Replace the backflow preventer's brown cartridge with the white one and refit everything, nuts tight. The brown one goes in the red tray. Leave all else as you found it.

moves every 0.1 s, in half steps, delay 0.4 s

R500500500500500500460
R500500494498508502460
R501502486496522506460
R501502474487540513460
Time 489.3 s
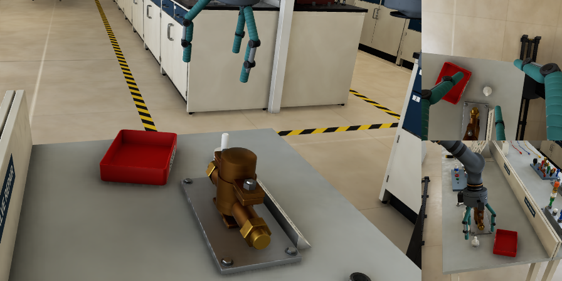C525 R510555459491597521542485590128e562448457

R500500462477558521460
R500496456465568526460
R498494454457572530460
R498494454453572528460
R498496452451572522460
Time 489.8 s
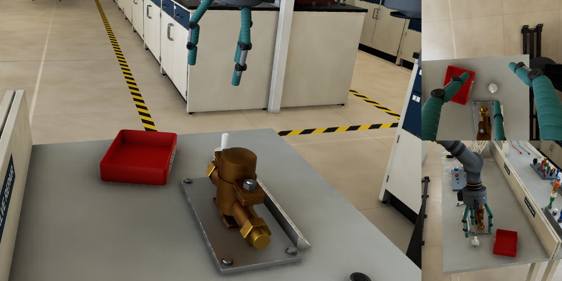C525 R510555455489598516561494579102e563448456

R498498452453574514460
R498500452456576506465
R500502450458578498500
R502504450460578492500
R500504452463578486500
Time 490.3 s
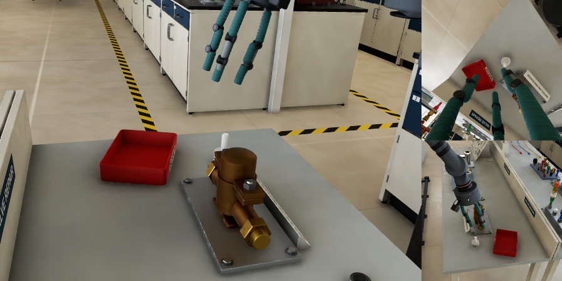C525 R509554443470595493592531525061e572442460

R502506450465578484500
R502508450467578482500
R502508450469578481500
R502508452475576477500
R502510454481572475500
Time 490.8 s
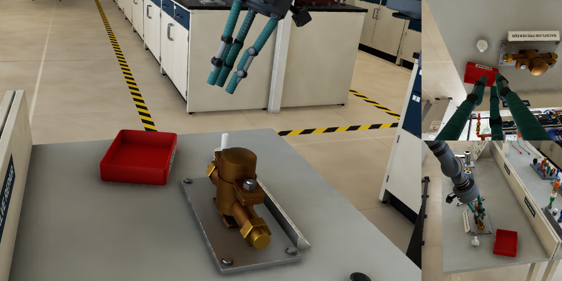C525 R509555429463591482578520440026e573442455

R504514456489572471500
R506516460496574466500
R504518464502578464500
R504518462508580466500
R504516462507576470500
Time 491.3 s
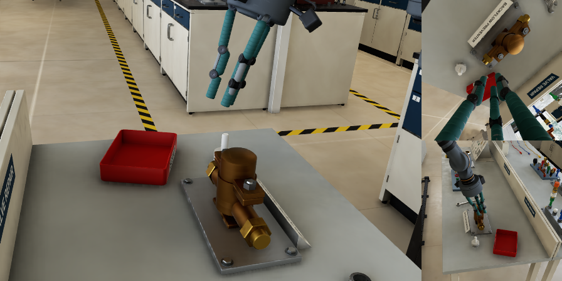C525 R510558416471594484520490403026e571444439

R504510466505564480500
R503506474502548490500
R503504480500534496500
R501502488500522498500
hold
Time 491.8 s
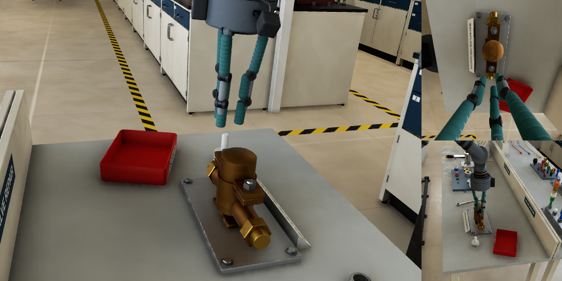C525 R512562406494600498455496411026e563455423

R498500498
hold
hold
R502520500
R504540500
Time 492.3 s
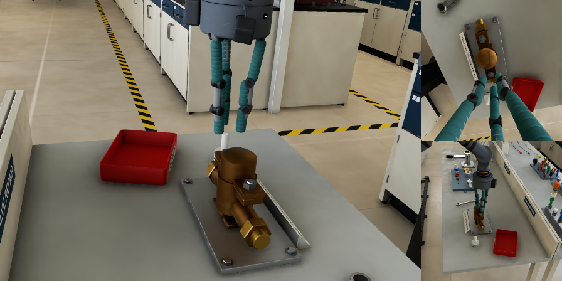C525 R512563402500600501432501427026e560459419

R506544498
R504536498
R502528500
R500522502
R500514500
hold
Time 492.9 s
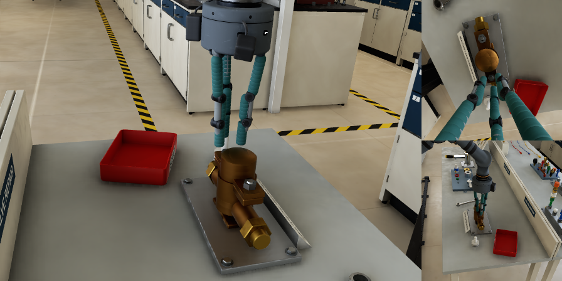C525 R513568402500600500432500427026e558462418

hold
R500500500500500500474
hold
hold
hold
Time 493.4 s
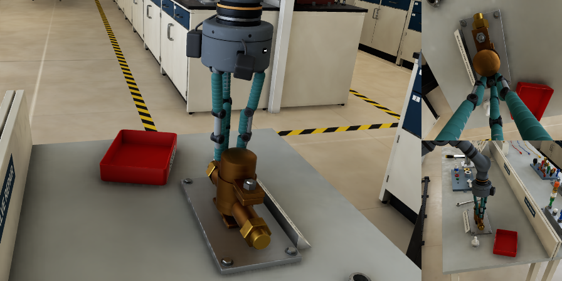C525 R513574402500600500432500427026e557464417

hold
hold
hold
hold
R500498500498484500500
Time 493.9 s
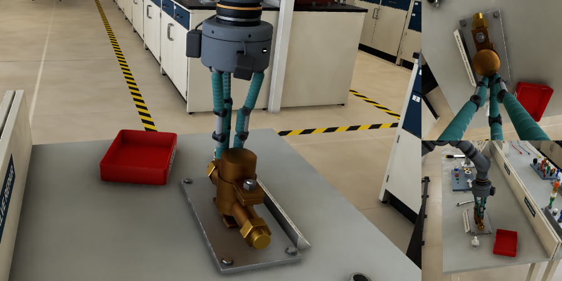C525 R513574402500600500432500427016e557464417

R500498500498470500500
R500498500500464500500
R500498500500462500500
R500498500500462500500
R500498500500464500500
